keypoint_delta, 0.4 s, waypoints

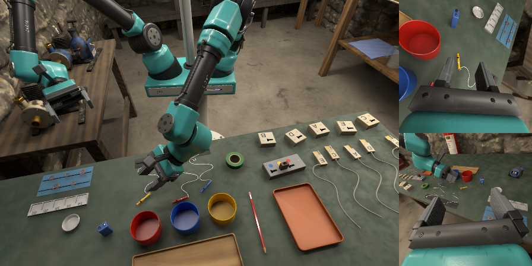R -422 410 502, 60 21 -77, -79 -2 -62, 94. L -182 541 322, -74 60 -32, -52 -20 83, 46. Camera 633, -5 73 68, 100 6 0

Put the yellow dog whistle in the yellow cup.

R500500500 L446511498539544475552519481
